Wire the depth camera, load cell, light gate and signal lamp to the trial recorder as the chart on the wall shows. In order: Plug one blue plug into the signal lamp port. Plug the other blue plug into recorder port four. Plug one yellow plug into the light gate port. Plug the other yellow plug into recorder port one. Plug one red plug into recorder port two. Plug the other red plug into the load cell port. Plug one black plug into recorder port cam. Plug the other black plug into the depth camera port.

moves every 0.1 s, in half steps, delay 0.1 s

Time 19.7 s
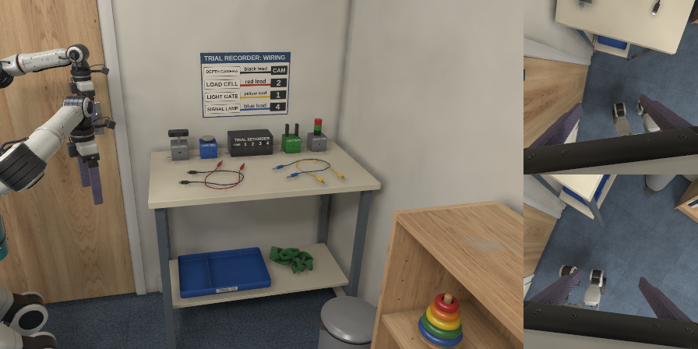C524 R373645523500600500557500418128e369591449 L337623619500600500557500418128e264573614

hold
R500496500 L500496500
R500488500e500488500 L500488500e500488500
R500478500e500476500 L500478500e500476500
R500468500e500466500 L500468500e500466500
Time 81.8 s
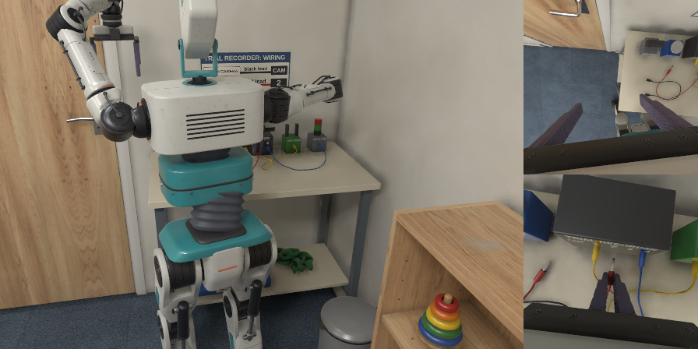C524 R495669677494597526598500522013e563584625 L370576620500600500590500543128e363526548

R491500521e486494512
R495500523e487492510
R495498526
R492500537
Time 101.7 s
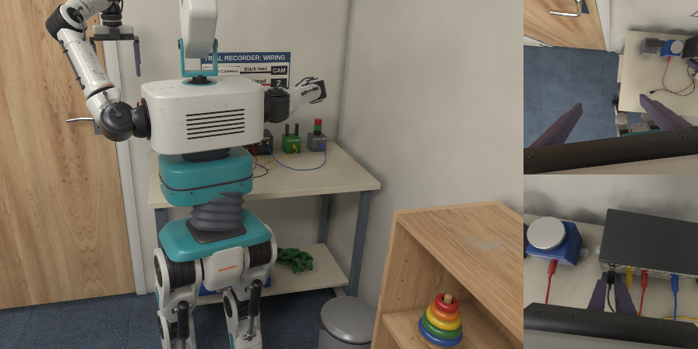C524 R474669683491590543598500522016e550588635 L370575620500600500590500543128e363526548

R495500531
R496500524
hold
hold
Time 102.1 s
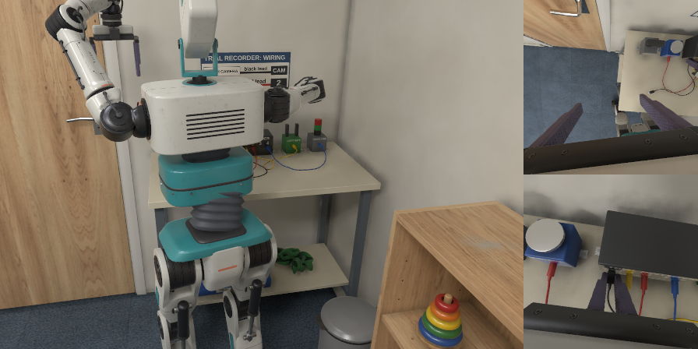C524 R474669684491590542598500522016e549588635 L370575620500600501590500543128e363526548

R499500510e500496500
R501500499e506494497
R501500496
hold
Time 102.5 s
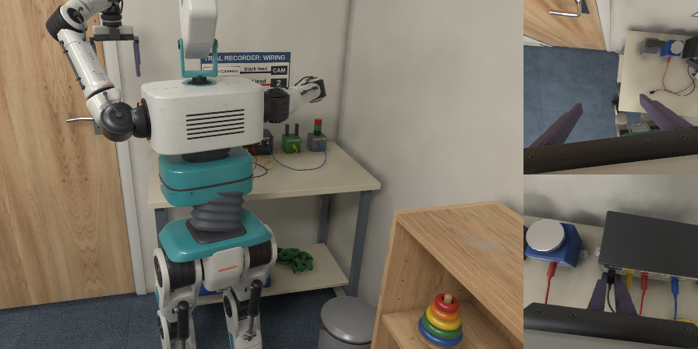C524 R473669684490589544598500522016e549587635 L370576621500600500590500543128e363526548

hold
hold
R501498496500500500514
hold
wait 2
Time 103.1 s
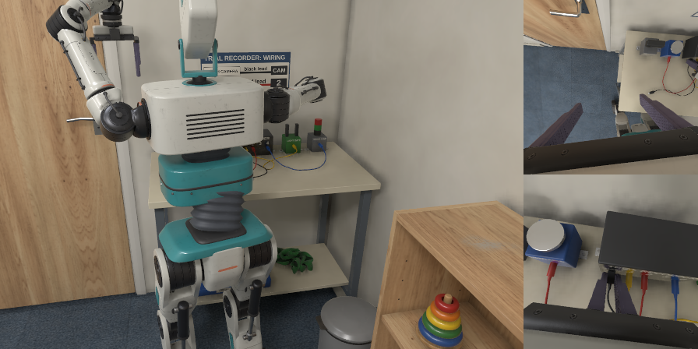C524 R473669684490589544598500522016e550587635 L370576621500600500590500543128e363526548

hold
hold
R500496500
R498470493499498499500
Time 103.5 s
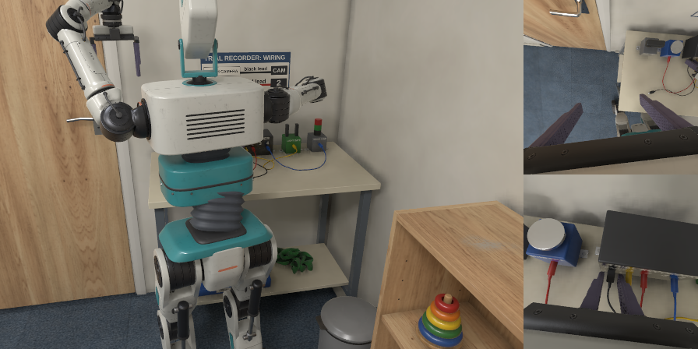C524 R474669683490589544598500522030e550587635 L370576621500600500590500543128e363526548

R491442480499492499506
R471430461497472500500
R451434445496452499500
R438446438494438497500
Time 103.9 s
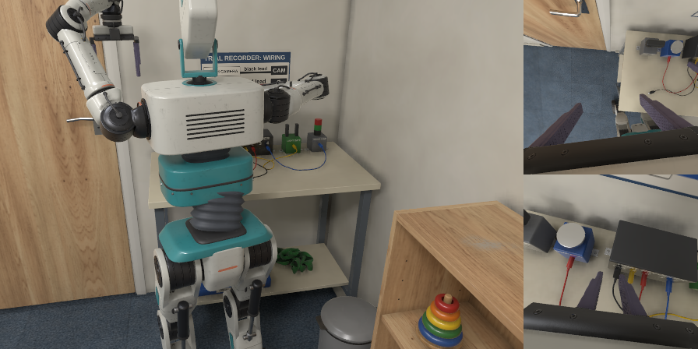C524 R469656677484590541593500536036e552583633 L370576620500600500590500543128e363526548

R435462435493430496500e490480504
R439478439496428496500e485484507
R445488445497426497500e487492507
R451496447497426497500e482500510
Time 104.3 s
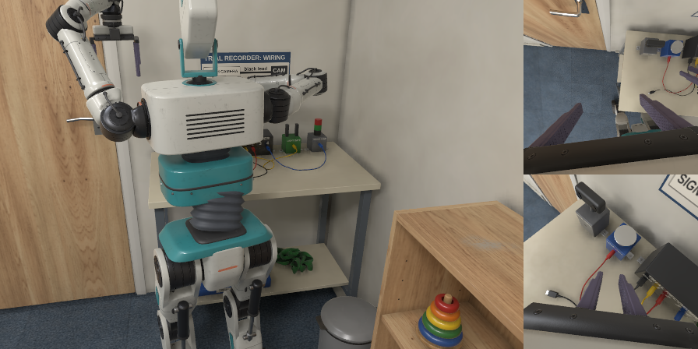C524 R456649663469592525562499578036e551579634 L370576621500600500590500543128e363526548

R454500450497426497500e476498513
R456502450498426496500
R458500451498426496500
R461500451498426496500
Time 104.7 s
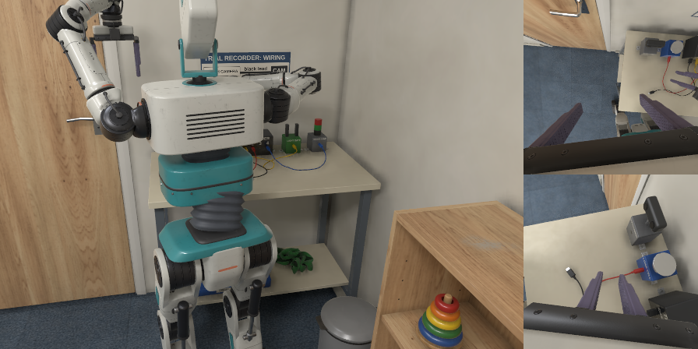C524 R446649652464593504510500599036e545579637 L370576621500600500590500543128e363526548

R461500451501426496500
R461502451503426497500
R462502453503426497500e434502520
R462502453501426496500e428496517
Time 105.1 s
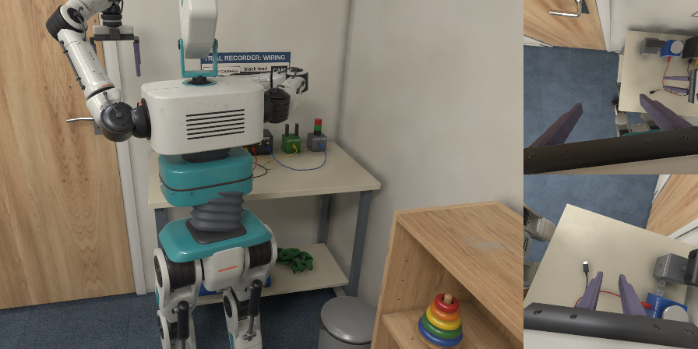C524 R437649642470594485455500589036e533580642 L370576621500600500590500543128e363526548

R462506453503428497500
R459516450504428498500
R455526449506426497500
R452540446506428497500
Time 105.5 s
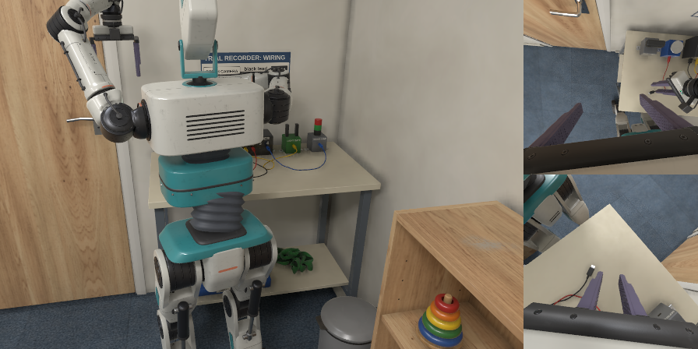C524 R428651631485595474414500552036e516581645 L370576621500600500590500543128e364527548

R451548445504434498500e404520494
R461544457506448500500e423514490
R472532471504464501500
R486518486501482501500
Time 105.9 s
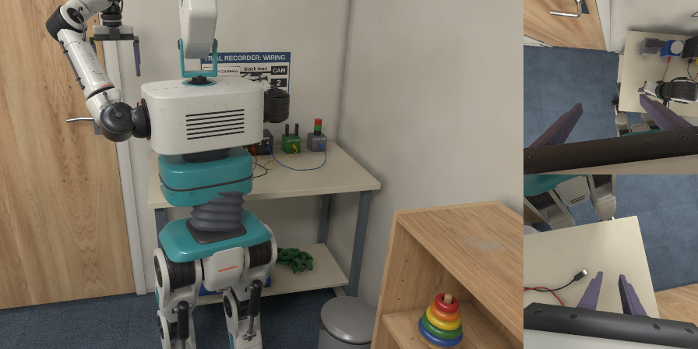C524 R418661619499596474400501506036e493586643 L370576620500600500590500543128e363526548

hold
hold
hold
R523480502500522500500
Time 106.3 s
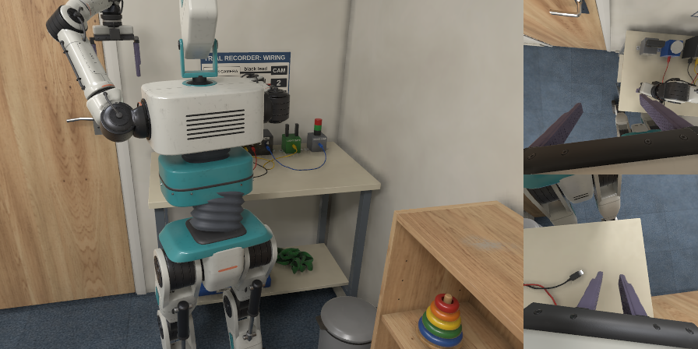C524 R418662619499597474400500504036e492587643 L370576621500600500590500543128e363526548

R548462505500544500500
R562466507501560501500
R565484507500570500500e599478503
R565504507499574499500e602488498
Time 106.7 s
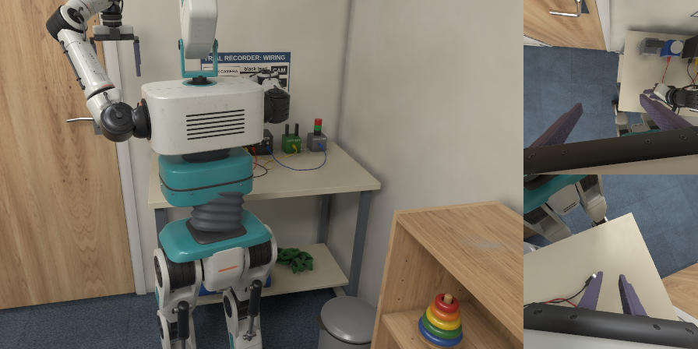C524 R428656620490597477408499539036e506583645 L370576621500600500590500543128e363526548

R564518508499572499500e592498491
R552528506499554499500e571504490
R538532503499534499500
R520518502499518499500
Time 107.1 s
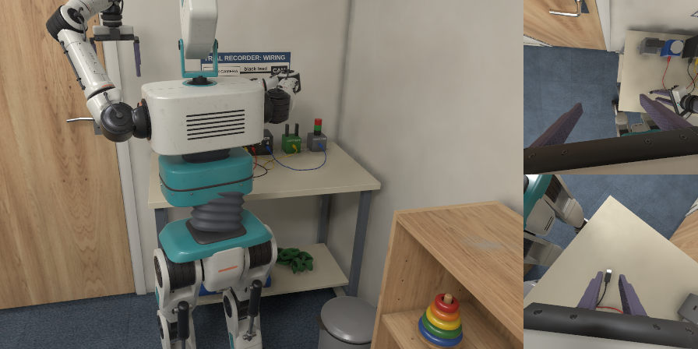C524 R441660622480597483435500576036e526582644 L370575621500600500590500543128e363527548

hold
R500500500500500500500
hold
R500504500
R501524501
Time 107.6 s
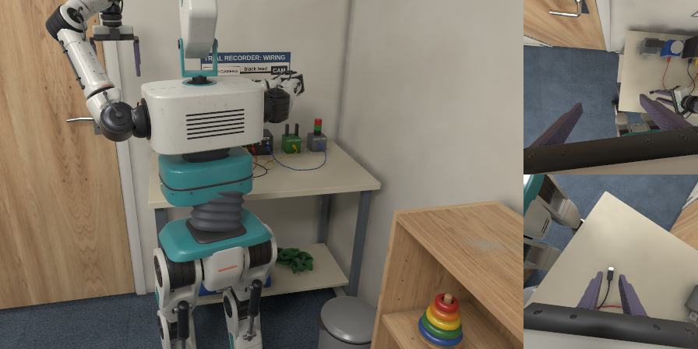C524 R442662622479597484439500579036e529583643 L370576621500600500590500543128e363526548

R501544501500502500500
R501552501
R500550500
R500542500
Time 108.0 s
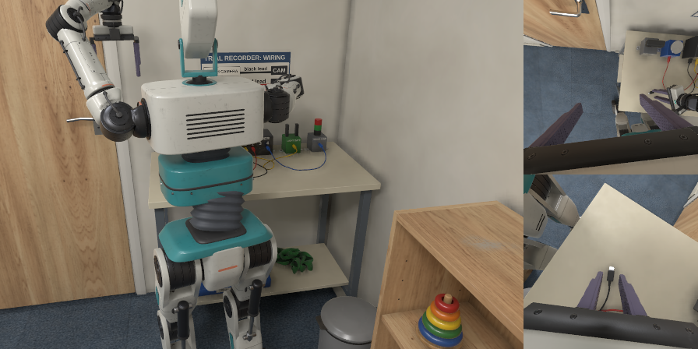C524 R442670622479597484440500580036e529587643 L370576621500600500590500543128e363526548

R500532500
R500518500
R500506500
hold
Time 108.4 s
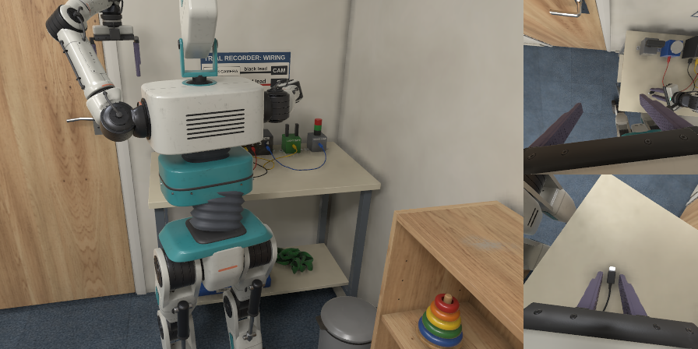C524 R442677622479597484440500580036e528591643 L370576621500600500590500543128e363526548

hold
R500498500500500500464
hold
R500500500
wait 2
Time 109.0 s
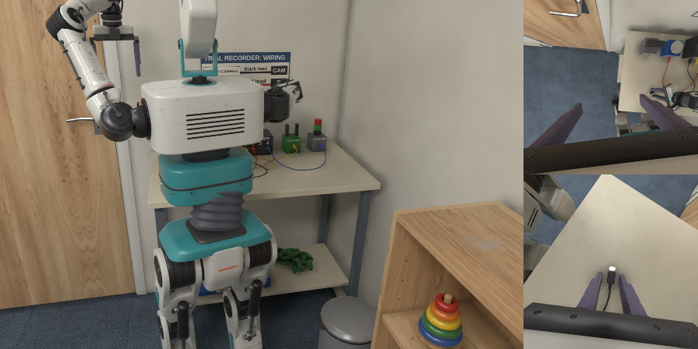C524 R442677622479597484440500580021e528591643 L370576621500600500590500543128e363526548

hold
R499482501500504500500e499482501
R496450504500510500500
R489428514500526500500
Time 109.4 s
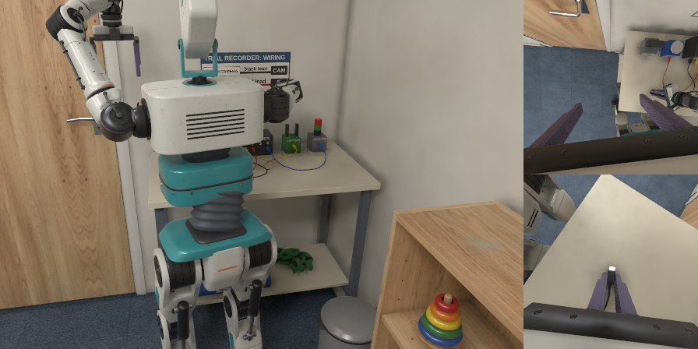C524 R442676622479597485441500581016e528590643 L370576621500600500590500543128e363527548

R478422529500550500500
R470436537500568500500
R466460539499574501500
R464482540499574501500e470484505
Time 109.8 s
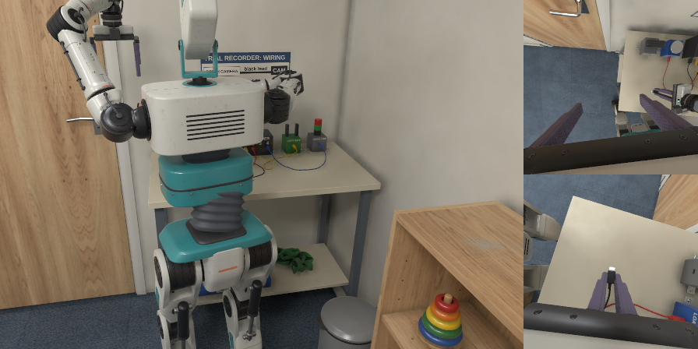C524 R438660628475597493472500596016e528582643 L370576620500600500590500543128e363527548

R464494540500576503500e466490506
R466502539502576504500e466496506
R468504539502576504500e456496505
R468504542502576504500
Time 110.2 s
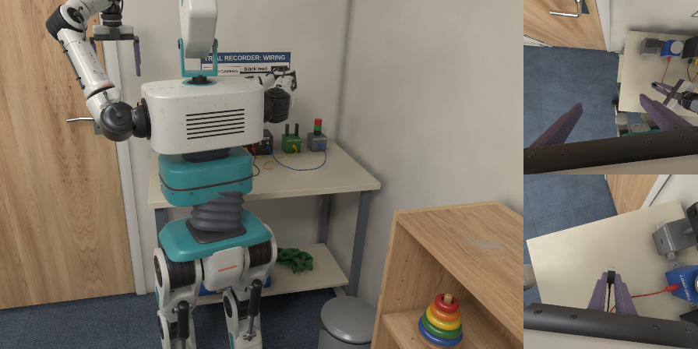C524 R430658636473596508528500596016e521580644 L370576621500600500590500543128e363526548

R467504540503576503500
R470506540503576503500
R470506540504574504500
R466516550503568503500
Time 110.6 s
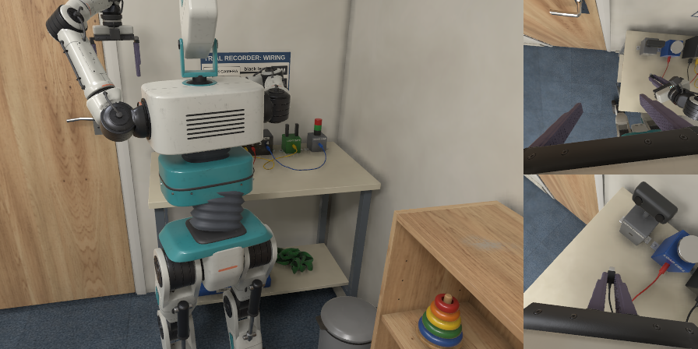C524 R423659646481595523577500564016e509581645 L370576621500600500590500543128e363526548

R462534566503558503500e428520492
R465544566501542501500e442522491
R473538552501522501500
R485524533501508501500
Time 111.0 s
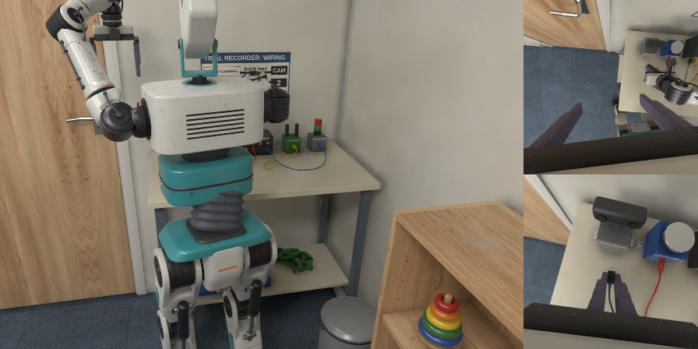C524 R415665659492595531597500526016e494585643 L370576621500600500590500543128e363526548

R495510514501502501500
hold
hold
R493500513
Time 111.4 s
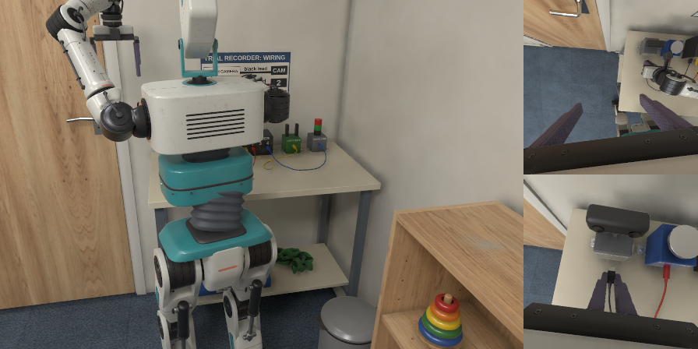C524 R413669663493594532598500522016e491587643 L370576621500600500590500543128e363526548

R485500524
R488500524
R493500519
R496500516
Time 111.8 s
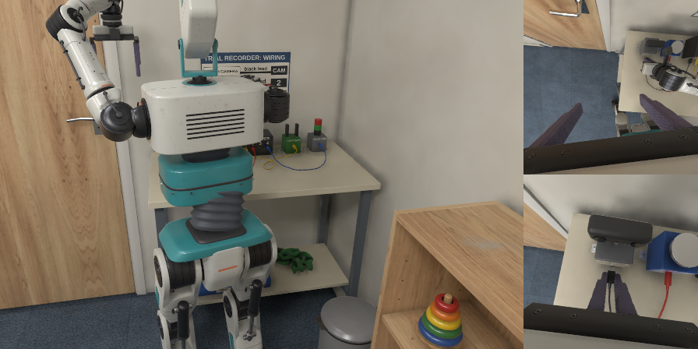C524 R411669667493595532598500522016e489588642 L370576621500600500590500543128e363526548

R496500513
hold
hold
R498500517
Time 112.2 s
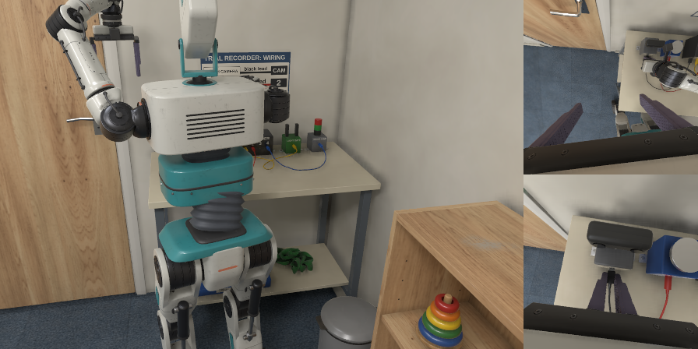C524 R411669668493595531598500522016e489588642 L370575620500600500590500543128e363526548

R496500524
R495500528
R494500533
hold
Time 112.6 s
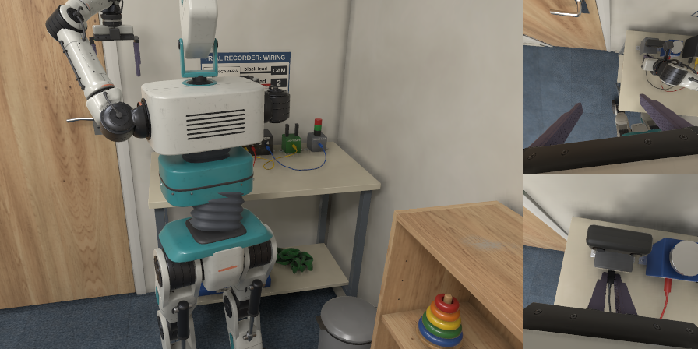C524 R411668670493595530598500522016e488589642 L370575620500600500590500543128e363526548

R495502526
hold
hold
R499502510
R501502499
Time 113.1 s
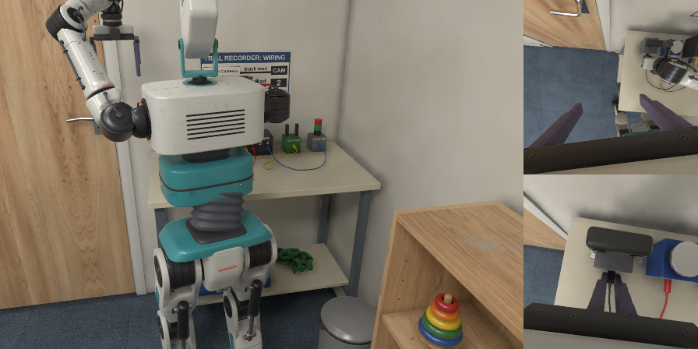C524 R411668670494595530598499522016e487589642 L370575620500600500590500543128e363526548

R501502496
hold
R501500496
hold
R501500496500500500514
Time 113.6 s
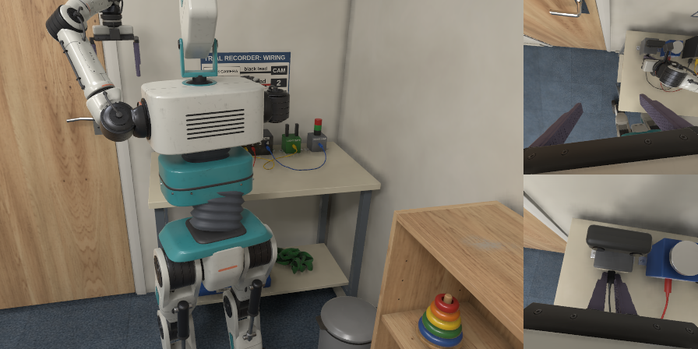C524 R411669670493594532598500522016e489589642 L370576621500600500590500543128e363526548

hold
R501500496499500499500
hold
hold
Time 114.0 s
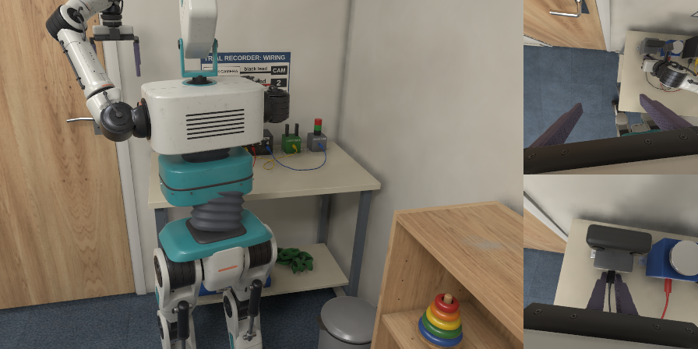C524 R411669669493594532598500522028e489589642 L370576621500600500590500543128e363526548

hold
R500496500
R503470494e506476503
R513442490500500500540
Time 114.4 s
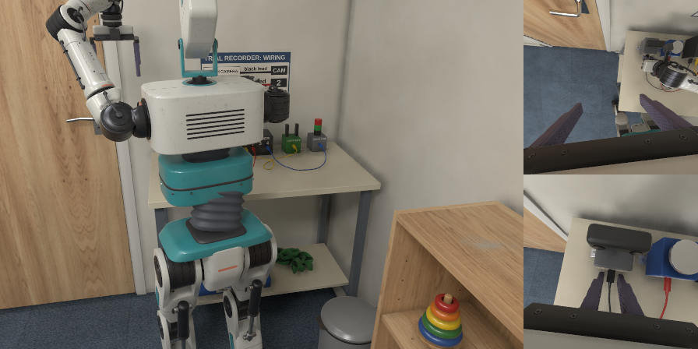C524 R411668669493594532598500522030e489589642 L370576621500600500590500543128e363526548

R539428488
R569428489497500500500
R590436492
R600444494496500499500e599462503
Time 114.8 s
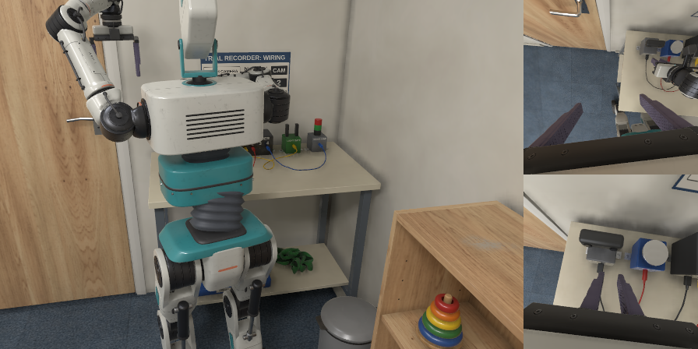C524 R422652667492595532598501522038e499580644 L370576621500600500590500543128e363526548

R606448493
R606448493497500497500
R606448493
R606448493497502497500
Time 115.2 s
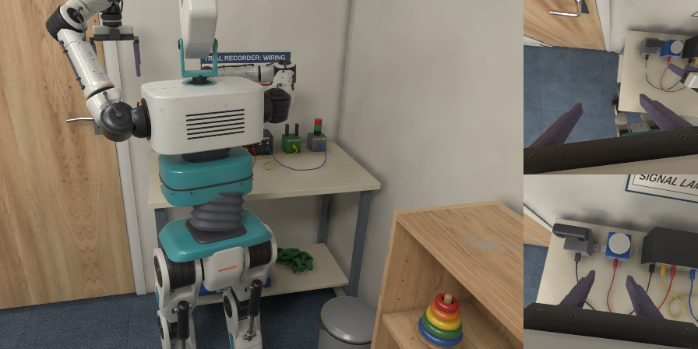C524 R444640665492595530597501522070e522573644 L370576621500600500590500543128e363526548

R606448493494502497500
R606448493
R602450492497500497500e587492456
R595452494497500497500e577494454
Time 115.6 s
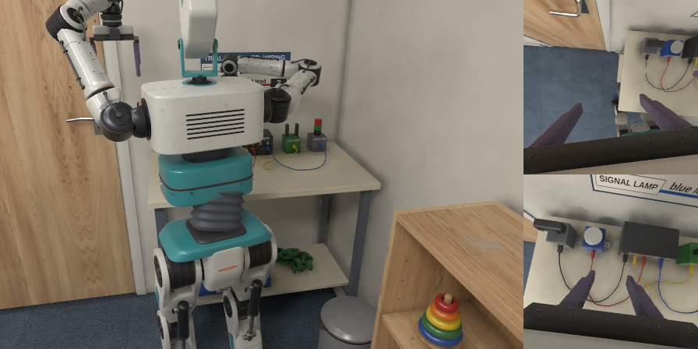C524 R467629664493596529598501522070e544572636 L370576621500600500590500543128e363526548

R573464496
R549478497497500497500
R524490498
R507496501
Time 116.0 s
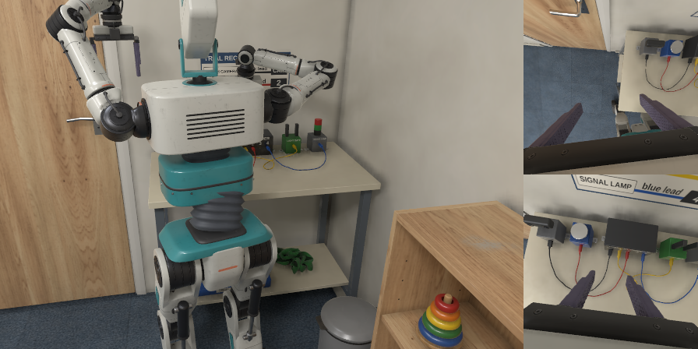C524 R481622663493596527598500522070e557572628 L370576621500600500590500543128e363526548

hold
R500500500
hold
hold
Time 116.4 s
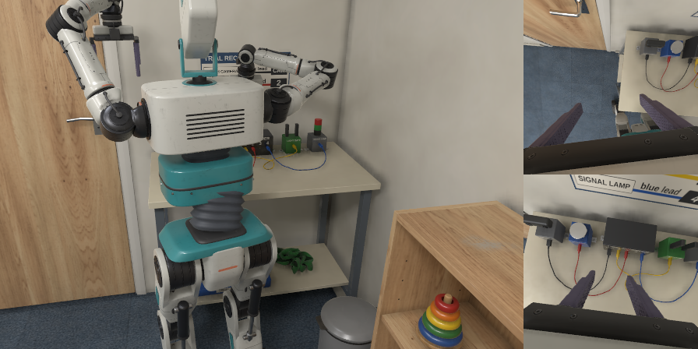C524 R482621663494596527598500522070e557572628 L370576621500600500590500543128e363526548

hold
hold
hold
hold
